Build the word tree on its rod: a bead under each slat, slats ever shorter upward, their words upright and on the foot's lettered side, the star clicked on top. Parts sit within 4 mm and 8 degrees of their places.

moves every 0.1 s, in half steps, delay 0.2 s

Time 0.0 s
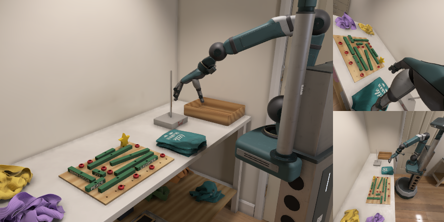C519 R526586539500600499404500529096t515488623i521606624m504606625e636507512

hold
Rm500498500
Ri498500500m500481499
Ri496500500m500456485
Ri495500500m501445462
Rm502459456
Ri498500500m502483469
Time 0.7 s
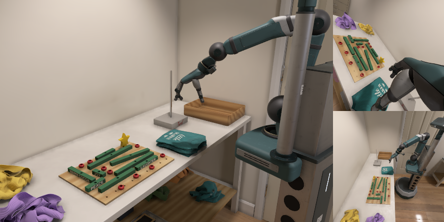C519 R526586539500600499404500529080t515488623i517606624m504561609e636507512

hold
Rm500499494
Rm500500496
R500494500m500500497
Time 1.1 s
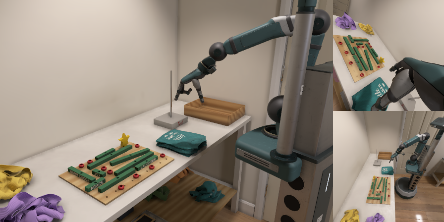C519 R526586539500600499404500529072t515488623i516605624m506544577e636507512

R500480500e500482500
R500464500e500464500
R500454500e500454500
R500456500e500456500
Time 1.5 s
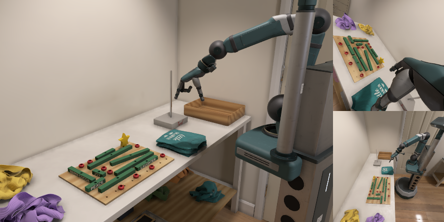C519 R526582539500600499404500529072t515488623i516605624m506544575e636503512

R500464500e498458500
R500482500e498474500
hold
hold
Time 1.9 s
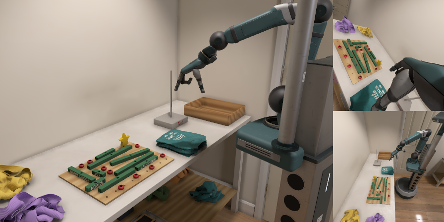C519 R526575539500600499404500529072t515488623i516605624m506544575e636497512

hold
hold
R493512493500496500500t500503501i500497501
R482528483500492500500t500512501i500489501
R465552471502486498500i500489501
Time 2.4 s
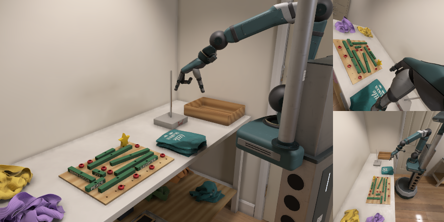C519 R526575539500600499404500529072t515488623i516605624m506544575e636495512

R454568464502482498500t500511500i500487496
R448582455504480499500t500509496i499487489
R446586450504478501500t500511489i500486483
R446588450506476503500t501512483i501489487
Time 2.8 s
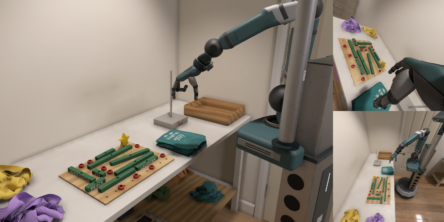C519 R519587533501600501402501519050t515502624i516589623m506544575e622494516

R446588450506476503500t501509486i502490493
R446590448508476503500t501511492i501497498
R446590448508476503500t499503499
R448590451507476505500t500505499i501494499m500500498
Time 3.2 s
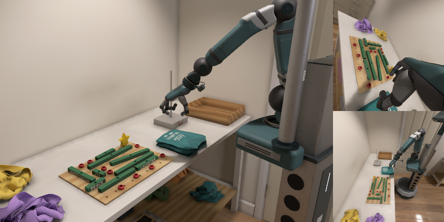C519 R509603525501600505400501504029t517515609i516575608m506544575e606495518

R448590451509476505500t500501499i500497500m500500499
R450592451509476505500i500499500
R452592451508478503500t501507498i501495498m500500499
R455586456508482501500t500502500i500501500m500500501
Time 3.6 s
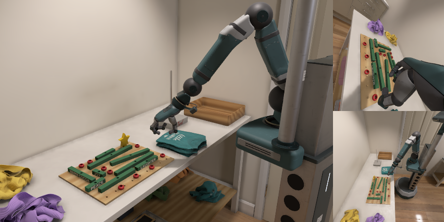C519 R498622516498599511401499487021t516521607i517570607m506544573e584502517

R461576461506484501500t500503500i500497500m500499500
R472556470504488501500t500498501i499503502m500500501
R481536479
R491518489500498502500
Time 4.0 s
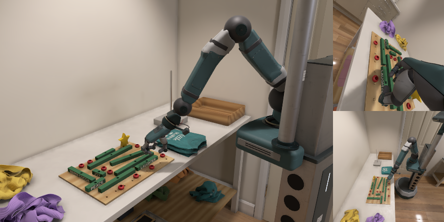C519 R488641507496599516404500472016t517525606i517568607m506543574e564515513

R497506496i500501500
hold
hold
hold
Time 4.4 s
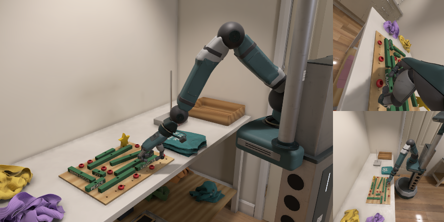C519 R486645505495598516404500471019t517523606i517571608m506544574e562517512

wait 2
R500514498
R501526496500498500500
R500530498
R500524500
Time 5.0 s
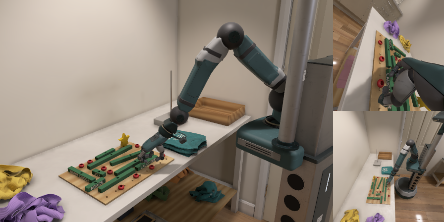C519 R486647505495599516404500471019t517523606i517571608m506544574e561518512

R500520500
R500518500
R500514500
R500508500
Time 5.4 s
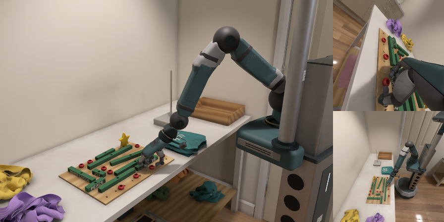C519 R486652505495598517405500470019t517523606i517571608m506544574e557522511

hold
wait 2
Rt501505500i501495500
hold
Ri500495500
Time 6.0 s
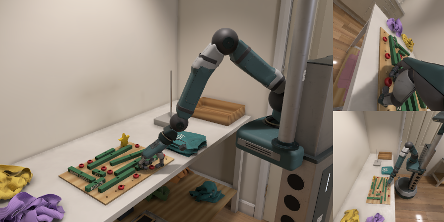C519 R486653505495598517405500470019t517523606i517571608m506544574e556523511

Rt500502500i500495500
Ri501495500
Rt500502500i501495500
Rt500499499i500499499
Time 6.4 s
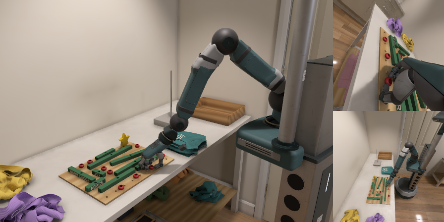C519 R486653505495598517405500470011t518528607i517565608m506544574e556523511

Rt500502498i500498498m500500497
hold
Rt500504499i500496499m500500497
Rm500500497
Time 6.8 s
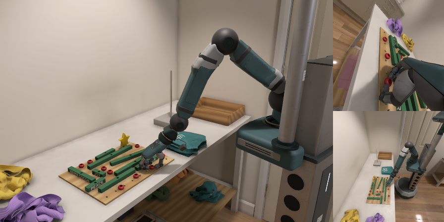C519 R486653505495598517405500470010t517528606i518563607m506544572e556523511

Rm500500497
Ri501496498m500500497
R500492500m500500497
R500478500
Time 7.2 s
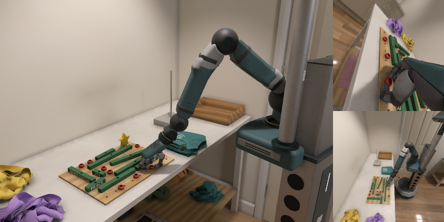C519 R486653505495598517405500470009t517529606i518563608m506544569e556523511

R501468504m500500497
R503466508500502500500
R507466521500506500500
R513462542500510500500
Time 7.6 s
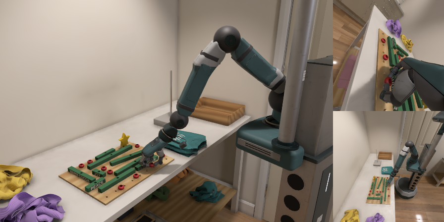C519 R486649505494598517405500470009t518530606i518563608m506544565e560519512

R518454563500514502500
R522444580499518504500
R522434590501518504500
R520430593502518502500
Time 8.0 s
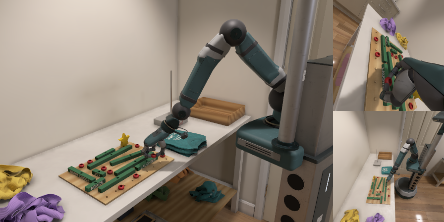C519 R489640515495599516403498478009t518530606i518563608m506544564e567512517

R518428595502518502500
R514428595502520502500
R513428597504518503500
R511430598504518503500
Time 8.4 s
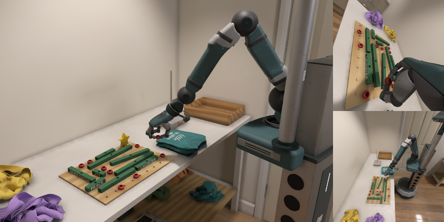C519 R493625533494598518400496491009t518530606i518563608m506544564e580504523

R511432600502520500500
R511434600502520500500
R513436603502520498500
R514438605502520498500
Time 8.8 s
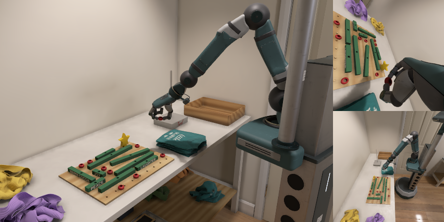C519 R495611552496598520400495505009t518530606i518563608m506544564e590500526

R514442607502520498500
R514444609500520498500
R516446609500522498500
R516448609500522500500
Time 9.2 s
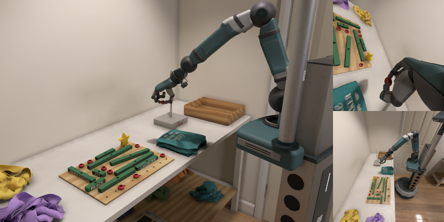C519 R498598573499598521402495519009t518530606i518563608m506544564e594499529

R518450609500520498500
R517452611500520498500
R519452612498520498500
R519452612498520498500
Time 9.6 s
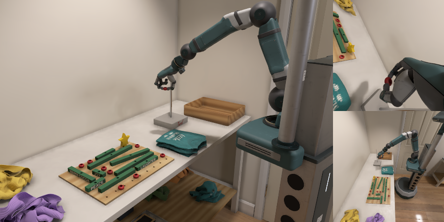C519 R501589592503598520405496532009t518530606i518563608m506544564e595499533

R521454612498520500500
R521458612498520500500
R522460608498518500500t501501499m500501500
R521466600498516498500
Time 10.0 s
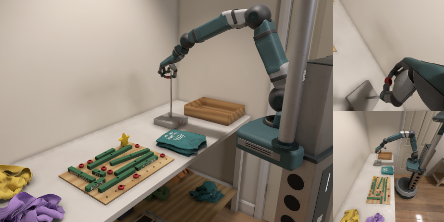C519 R504579614507598517411498546009t518530606i518563608m506544564e593502540

R517476581500512500500
R514488560500508500500
R509494536500506500500
hold
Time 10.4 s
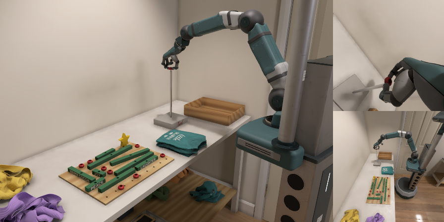C519 R508572635510598514417500556009t519530606i518563608m506545564e589508551

hold
hold
hold
hold
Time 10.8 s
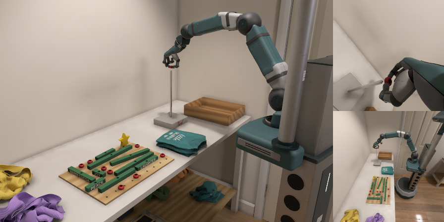C519 R509571638510599514418500558009t519530606i518563608m506545564e589508552

hold
R500500500
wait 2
R496506497
R492512497500498500500
R494514497
R498512498
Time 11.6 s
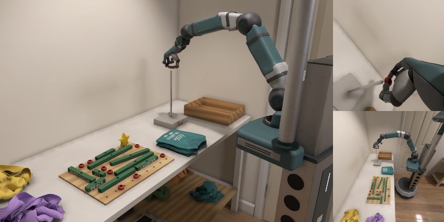C519 R509572638510599514418500557009t519530606i518563608m506545564e588508552

R500512498
R500512500
R500516500
R502516500
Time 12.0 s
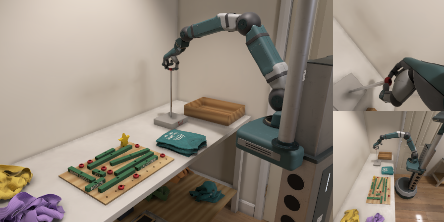C519 R508575638510598514418500557009t519530606i518563608m506545564e588509552

R500512500
hold
hold
hold
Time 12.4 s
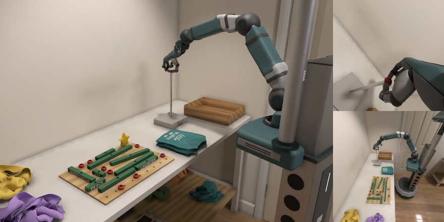C519 R508578638510598514418500557009t519530606i518563608m506545564e588509552

hold
R500498500
hold
R500500500
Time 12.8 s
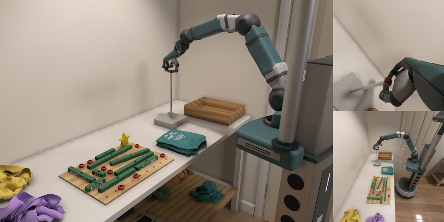C519 R508577638510598514418500557009t519530606i518563608m506545564e588509552

R502504500500502500500
R502506500493510505500
R502504500489520509500
R500504502486526512500
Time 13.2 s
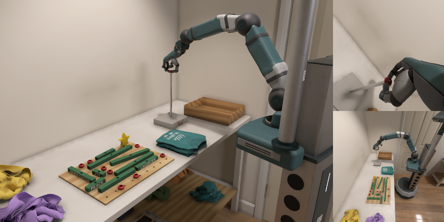C519 R508578637509599512420500559009t519530606i518563608m506545564e588509552

R500504502484528514500
R502504500484530516500
R502506500486530516500
R502508500488530517500
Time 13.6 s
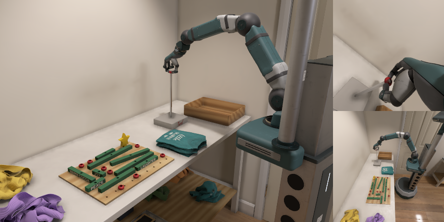C519 R508579637500600500433500574009t519529606i518563608m506545564e588509553

R502512500487530519500
R502514500487530519500
R502518500489530519500
R502520500489528521500
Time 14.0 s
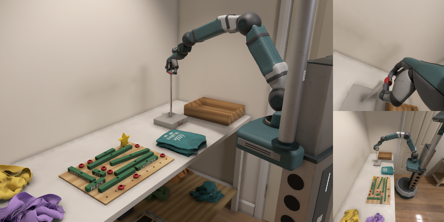C519 R508581637487599493451500587009t519529606i518563608m506545564e589508552

R502520500491528521500
R502518500493528523500
R502516500493528523500
R502514498493526525500
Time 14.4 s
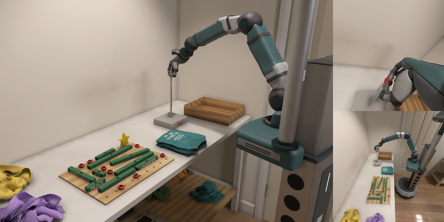C519 R508584637472595490467500595009t519530606i518563608m506545564e590508552

R502514498495524524500
R502524500498514516500
R502540500499506506500
R500568500
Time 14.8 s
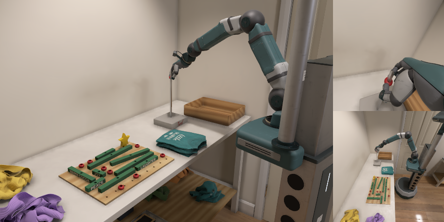C519 R507588637454588493485500599009t519529606i518563608m506545564e591507551

R500590500
R500602500
R500608500
R500610500
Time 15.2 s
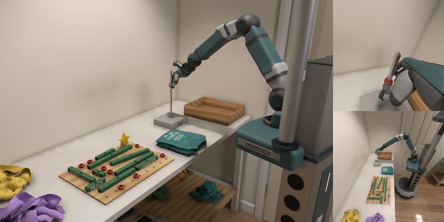C519 R507602637453588493486500599009t519529606i518563608m506545564e588510554

R500610500
R500604500
R502598500
R502584500
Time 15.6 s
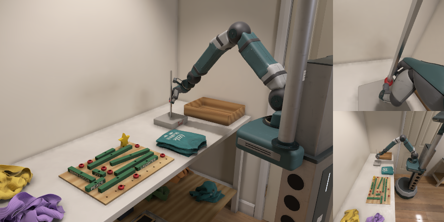C519 R507627637454588493486500599009t519529606i518563608m506545564e580521564

R502570500
R502552500
R500538500
R500520500t498501499
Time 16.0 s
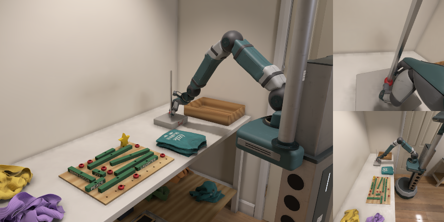C519 R507643637454588493486500599009t519529606i518563608m506545564e575529569

hold
hold
Ri500497499
Rt500501500i500499500
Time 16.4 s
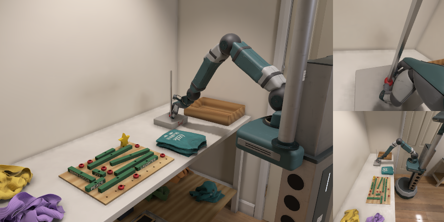C519 R507645637453588493486500599010t518529606i518563608m506545564e574531570

Rt500499500i500501500
Rt500496501i500503500
Rt500494501i500505500
Rt499491501i499510499m500499504
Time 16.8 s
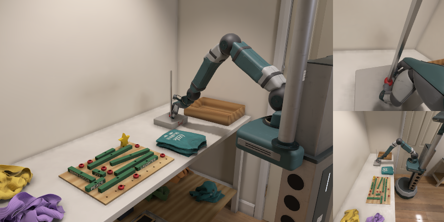C519 R507645637453588493486500599012t518528607i518565608m506545564e574531570

Rt499494500i499507499m500500506
Rt499497499i499504500m500500506
Rt499500499m500500505
Rm500499504
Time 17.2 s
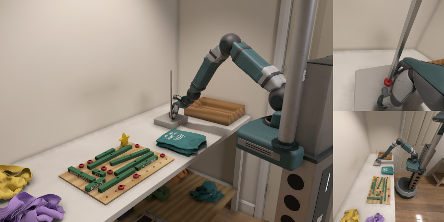C519 R507645637453588493486500599024t517520607i517573607m506544570e574531570

hold
hold
R500490500t499492506i499511509
R500480500t499487512i499514513
R500476500t499488512i499511510
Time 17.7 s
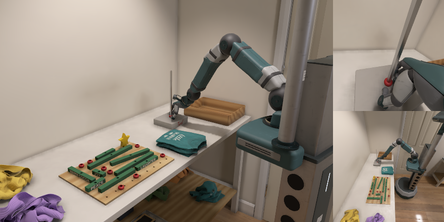C519 R507645637453588493486500599023t517520607i517573608m506543574e574531570

R500478500t498493507i499507505
R500486500t498498502i500501501
hold
Rt501500500
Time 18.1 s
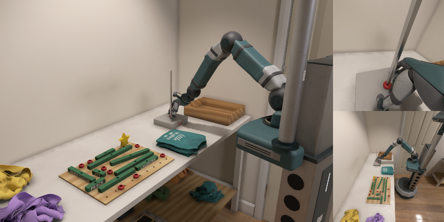C519 R507641637453588493486500599044t515507619i515588621m506543574e576528569

hold
hold
Rt501498501i500502501
Rt501493503i500508503
Rt500486504i500513504
